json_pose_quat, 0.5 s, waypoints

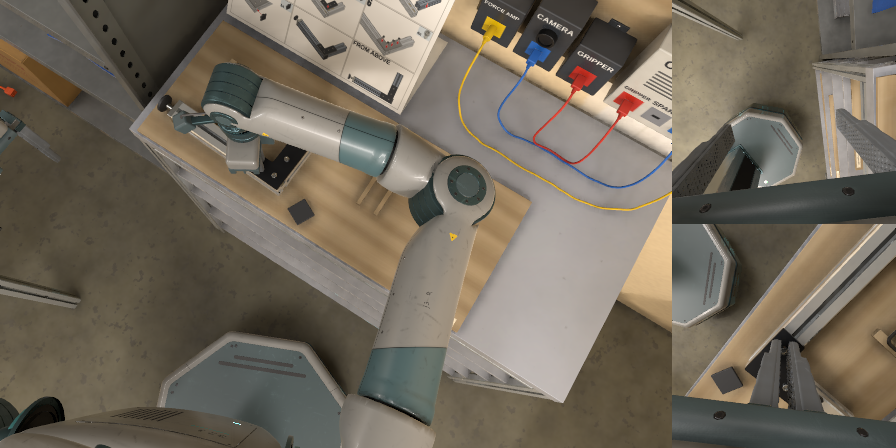R 564 2 918, 0 0 -100, 99 13 0, 9. L 421 332 1040, 0 0 -100, 91 -42 0, 128. Base. Camera 240 -182 1867, 24 2 -97, 15 -99 1
{"right": {"position": [0.564, 0.002, 0.918], "rotation": [0.001, -0.659, -0.752, 0.000], "gripper": 0.009}, "left": {"position": [0.421, 0.332, 1.040], "rotation": [0.001, -0.844, -0.536, 0.002], "gripper": 0.128}, "base": [0.000, 0.000, 0.000]}

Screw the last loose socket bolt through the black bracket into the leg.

{"right": {"rotation": [0.000, -0.474, -0.880, 0.000], "gripper": 0.024}, "left": {"position": [0.422, 0.331, 1.040]}}
